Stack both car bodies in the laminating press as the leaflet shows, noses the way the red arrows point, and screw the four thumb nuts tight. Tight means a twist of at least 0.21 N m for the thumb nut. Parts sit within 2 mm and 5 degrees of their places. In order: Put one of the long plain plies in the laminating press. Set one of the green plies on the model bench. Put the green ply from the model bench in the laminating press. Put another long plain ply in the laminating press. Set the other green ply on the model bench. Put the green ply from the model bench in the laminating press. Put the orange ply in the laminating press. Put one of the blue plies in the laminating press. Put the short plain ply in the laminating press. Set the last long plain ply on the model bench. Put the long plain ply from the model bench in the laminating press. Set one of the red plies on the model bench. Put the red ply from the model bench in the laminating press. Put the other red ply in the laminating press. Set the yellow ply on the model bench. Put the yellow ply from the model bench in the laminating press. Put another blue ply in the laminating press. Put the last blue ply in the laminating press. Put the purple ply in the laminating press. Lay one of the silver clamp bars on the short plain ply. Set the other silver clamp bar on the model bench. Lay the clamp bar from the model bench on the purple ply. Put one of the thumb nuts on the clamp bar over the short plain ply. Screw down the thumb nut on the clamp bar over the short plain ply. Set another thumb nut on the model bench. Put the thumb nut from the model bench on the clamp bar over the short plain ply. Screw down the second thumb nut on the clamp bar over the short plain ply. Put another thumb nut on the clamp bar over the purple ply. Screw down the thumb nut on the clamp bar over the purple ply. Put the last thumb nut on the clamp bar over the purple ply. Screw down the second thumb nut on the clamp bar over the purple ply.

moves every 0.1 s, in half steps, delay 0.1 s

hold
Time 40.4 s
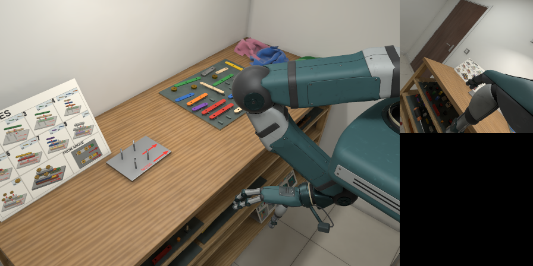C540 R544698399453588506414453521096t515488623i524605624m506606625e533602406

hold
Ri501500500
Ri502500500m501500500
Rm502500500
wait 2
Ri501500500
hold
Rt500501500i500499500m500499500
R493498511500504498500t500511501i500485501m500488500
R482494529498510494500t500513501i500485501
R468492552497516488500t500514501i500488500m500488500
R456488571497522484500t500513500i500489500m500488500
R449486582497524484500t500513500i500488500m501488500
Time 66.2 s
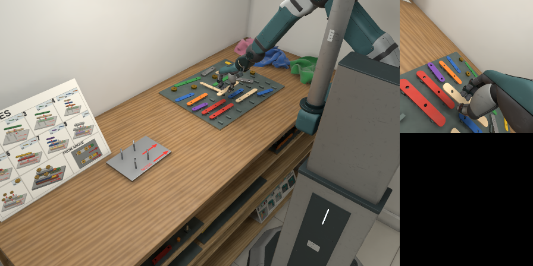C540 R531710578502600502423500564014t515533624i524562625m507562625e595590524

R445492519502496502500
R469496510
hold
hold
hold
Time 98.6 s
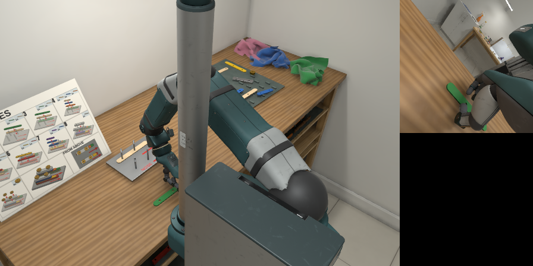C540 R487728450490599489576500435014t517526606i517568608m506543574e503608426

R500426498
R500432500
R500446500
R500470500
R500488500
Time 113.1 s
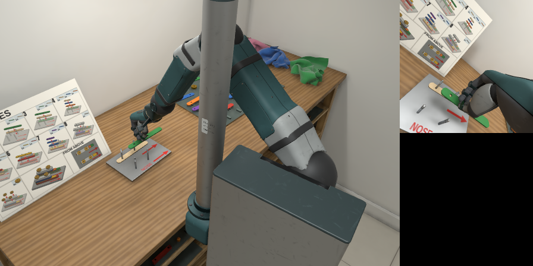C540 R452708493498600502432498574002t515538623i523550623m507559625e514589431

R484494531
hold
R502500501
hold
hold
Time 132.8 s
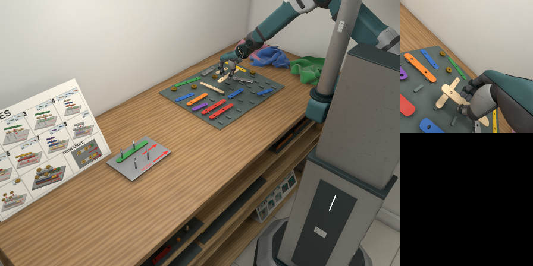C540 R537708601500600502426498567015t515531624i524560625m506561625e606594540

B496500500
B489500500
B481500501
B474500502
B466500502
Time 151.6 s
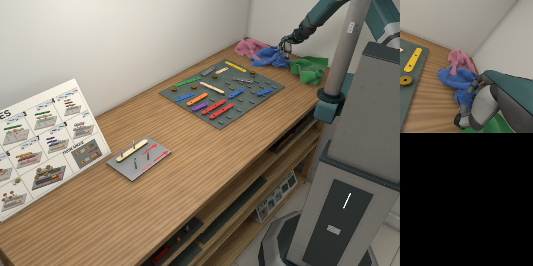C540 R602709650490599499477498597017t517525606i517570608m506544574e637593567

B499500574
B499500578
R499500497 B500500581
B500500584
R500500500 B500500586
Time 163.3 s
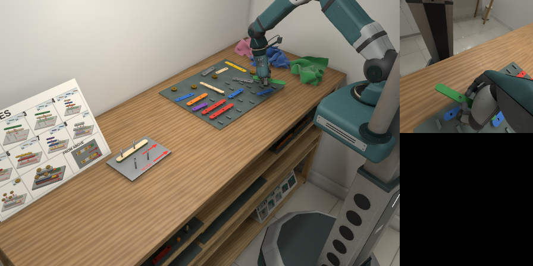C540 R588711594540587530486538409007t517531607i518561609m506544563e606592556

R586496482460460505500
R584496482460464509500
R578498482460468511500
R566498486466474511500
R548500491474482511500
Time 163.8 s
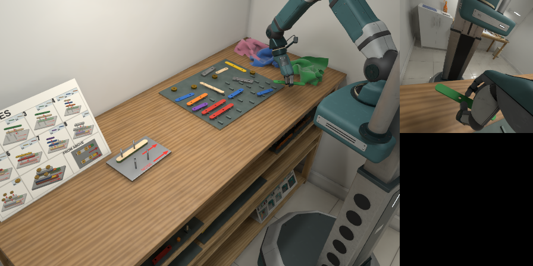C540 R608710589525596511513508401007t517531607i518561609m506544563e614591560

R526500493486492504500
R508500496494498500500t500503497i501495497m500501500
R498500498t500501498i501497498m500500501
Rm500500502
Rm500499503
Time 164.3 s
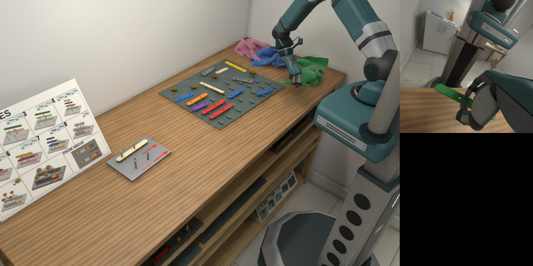C540 R612710587521598504518500402007t517531606i518561608m506545564e617591562

hold
R500512500
R500536500
R498558500
R498574500
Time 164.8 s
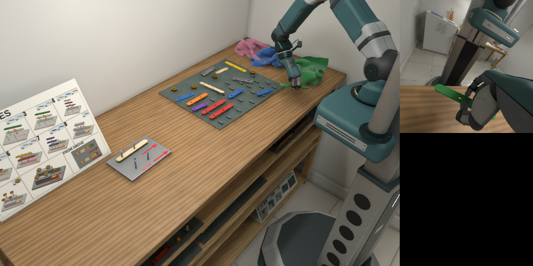C540 R612717587521598504518500402007t517530606i519561608m506544566e616596565

R498572500t500502499i500496499m500500501
R500560500502498502500i500495498m500501500
R500544500t500503498m500500499
R500534500t500502498m500500498
R500524500500500500500t500501498i501496498m500500499
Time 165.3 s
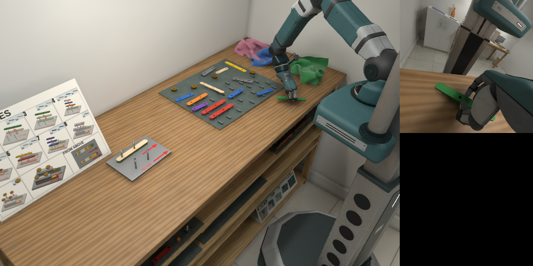C540 R612731587521598504519500402007t518531607i518561608m506544565e614607569

Rm500500501
Rt499501499
hold
hold
Rt500501499i500498499
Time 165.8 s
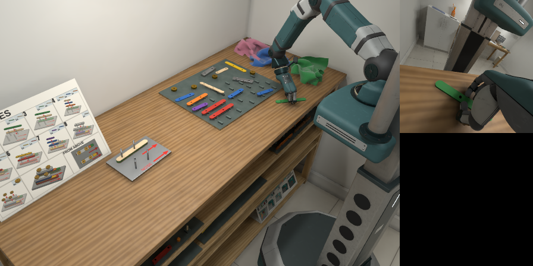C540 R612733587521598504519500402007t517530606i518561608m506544566e614608569

Rt501500500i500500501
Rt500497500i500502500
Rt500495500i500505500
Rt499494500i499509499m500500502
Ri499507499m500499505
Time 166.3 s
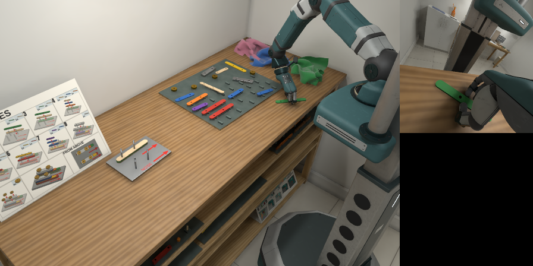C540 R612733588521598504519500402014t517526606i518566608m506544567e614608569

Rm500500505
Ri500501500m500500505
hold
Rm500500502
R502488500
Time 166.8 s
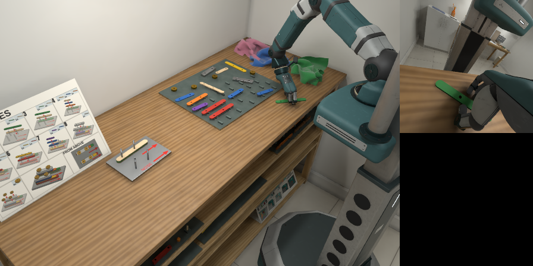C540 R612733588521598504519500402018t517524606i517570608m506544573e614608569

R502468500
R500446500
R500428500
R500426500
R500436500
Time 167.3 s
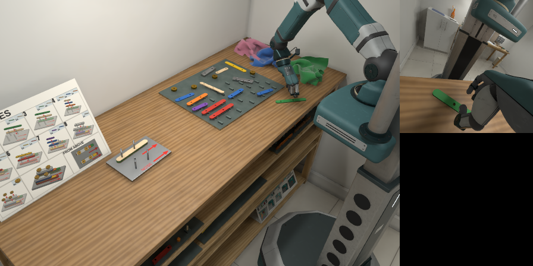C540 R612718588520598505519501402018t517524606i517570608m506544574e616597565

R500456500
R500480500
R500496500
hold
hold
Rt500500501i499501502m500500501
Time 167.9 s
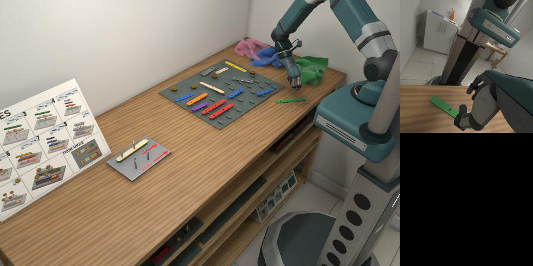C540 R612713588521598504519500402018t517524606i517570608m506544574e617593563

Rt501495509i499508511m499501512
Rt502482516i501521516m499510532
Rt499471515i503529512m499539546
Rt498471507i505522505m501559536
Rt499483501i505510501m501551517
Rt499493499i504503500m501524501
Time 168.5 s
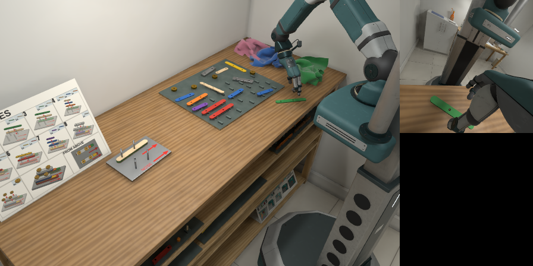C540 R612713588521598504519500402088t516493624i520602625m505590625e617593563

Rt499497499i503503499m501509499
hold
hold
R484500484510504496500t499503501i500498501m500496500
R463500467522508491500t499517501i500483501m500487500
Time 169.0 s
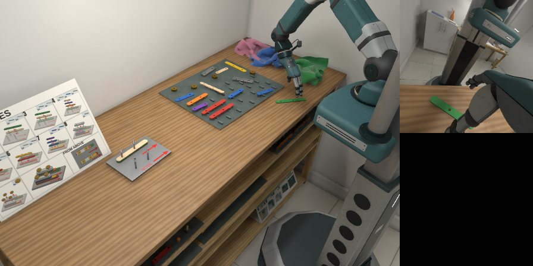C540 R612713587521598505518501402096t516488623i524606624m507606625e616592562

R441498448532512489500i500484501m500487500
R428498436540516491500t500513500i500488500m500487500
R420496430544522495500t500512500i500488500m500487500
R418496428544526501500t500514500i500487500m500488500
R420498430542528507500t500514500i500488500m500488500
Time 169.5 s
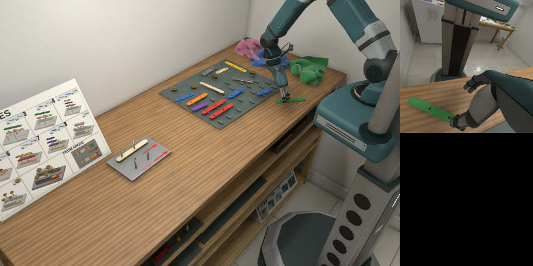C540 R593712573532589532505532405059t515510624i524583626m507585625e604583545

R422498432538532511500t500511500i500488500m500488500
R420498434534534515500t500509500i500488500m500488500
R420498434531536521500t500509500i500495500m500488500
R418498436527540525500t500503500i500495500m500495500
R420498436521542527500t500503500m500496500
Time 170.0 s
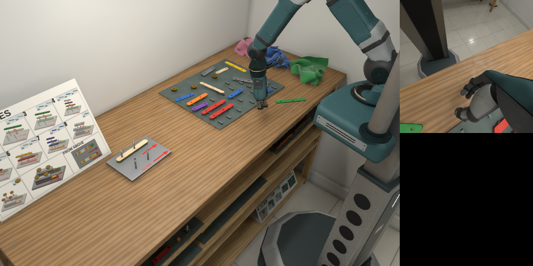C540 R571712555535580549473559424026t515526624i524567626m507567625e596577528

R420496436515542530500m500499500
R418496436511544532500t501506498i499496499m500497499
R420496436507544532500t500502500i500498500m500499500
R420496436501544532500t500505499i500497499m500498499
R422494438497544534500t500499500i500501500m500500501
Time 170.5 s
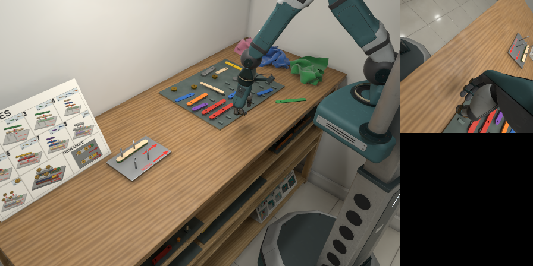C540 R550711539532583545433554449018t515530624i524563625m507564625e593576516

R424494438493544534500t500498500i500502500
R426494438489542534500
R428496440485542534500t500499501
R430496442483542534500
R432496444479540533500
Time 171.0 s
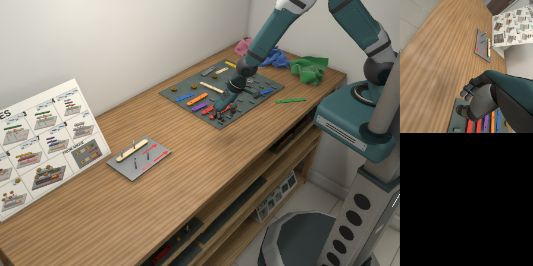C540 R530710523520594527406526478020t515529624i524564625m507564626e590577509

R434496446477536531500
R441498450477532529500
R451500459479526525500
R463498471482520518500
R480498483490512510500
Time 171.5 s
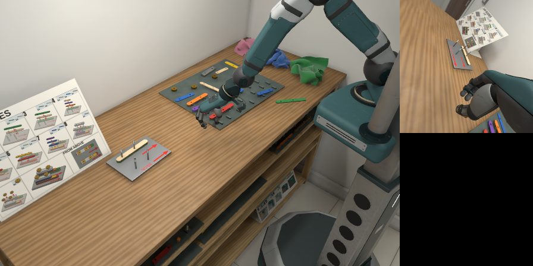C540 R515709511502600507400502503020t515529625i524564625m507564626e586580505

R494500492496504504500
hold
hold
hold
B500500496
B500500489
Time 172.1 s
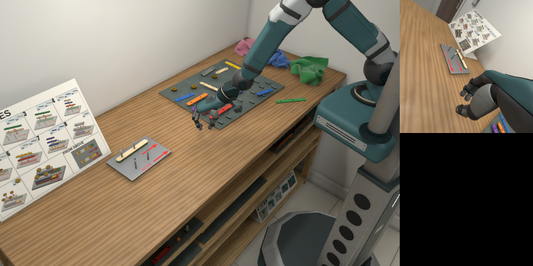C540 R512709509498600502400498508020t515529625i524564625m507564626e586581504

B500500480
B500500472
R500500502 B500500465
B500500458
R502500502 B500500450
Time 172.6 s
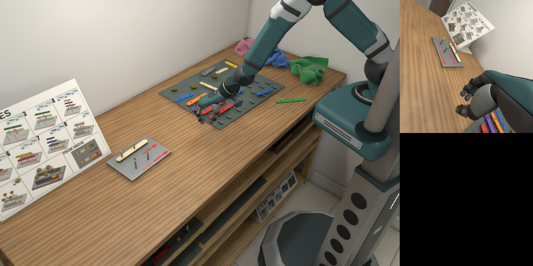C540 R515709523498600503402498517020t515529625i524564625m507564626e588581512

R502500502 B500500443
B500500438
B500500433
B500500428
R501500502 B500500423
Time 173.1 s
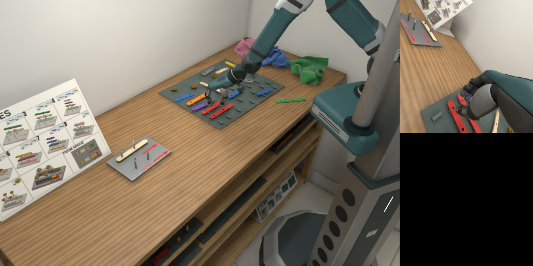C540 R525709550499600503407498536020t515529625i524564625m507564626e594581524

B500500420
B500500417
B500500416
B500500414
B500500414
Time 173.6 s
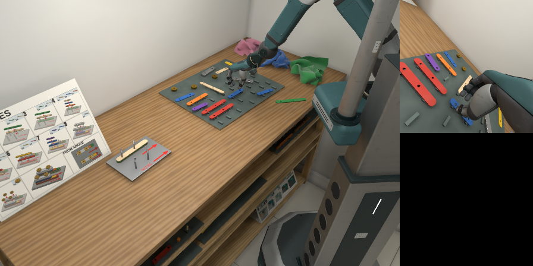C540 R549709586500600503421498562020t515529625i524564625m507564626e608581542

B500500413
B500500415
B500500416
B500500419
B500500423
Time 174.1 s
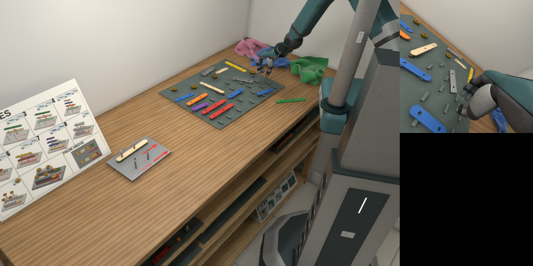C540 R586709615501600503444498583020t515529625i524564625m507564626e628581554

B500500427
B500500432
B500500437
B500500444
B500500450
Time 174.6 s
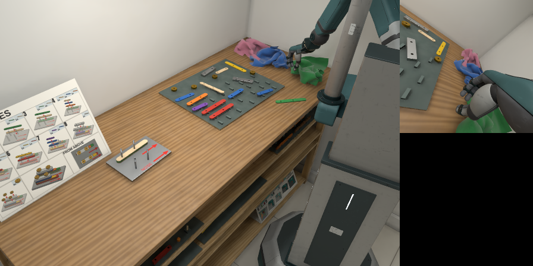C540 R625709630502600503469498595020t515529625i524564625m507564626e650581560

B500500457
R498500499 B500500464
B500500472
B500500480
B500500488
